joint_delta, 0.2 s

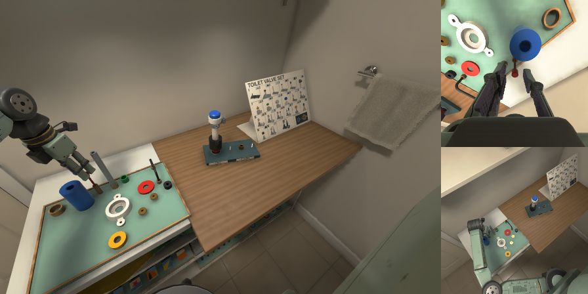R joints -64 107 84 87 71 89 18, 770 148 938, 10 -10 -99, 68 73 0, 33. Torso joints 603. Base. Camera 228 -44 1342, 65 -40 -64, -52 -85 0

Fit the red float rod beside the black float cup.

R498493506508507491498499
